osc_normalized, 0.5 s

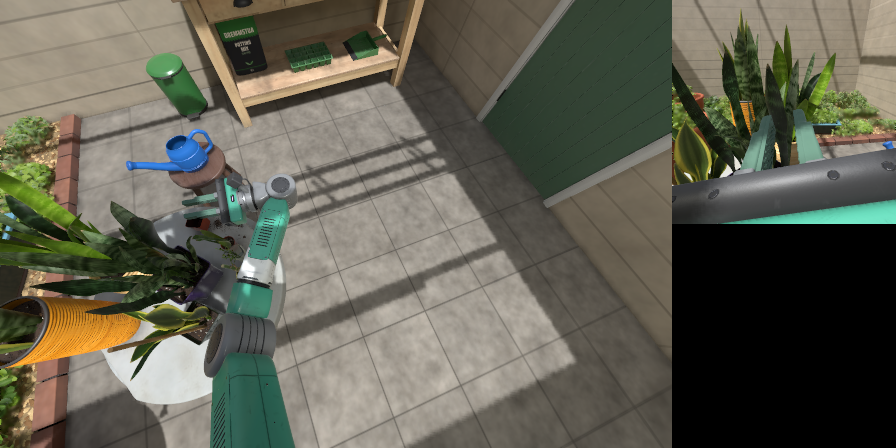R 465 367 949, -30 95 7, 94 28 21, 22. Camera 256 3 1440, 36 2 -93, 5 -100 0

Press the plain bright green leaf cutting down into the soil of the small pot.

[0.000, -0.001, 0.279, 0.000, 0.000, 0.000, 0.60]
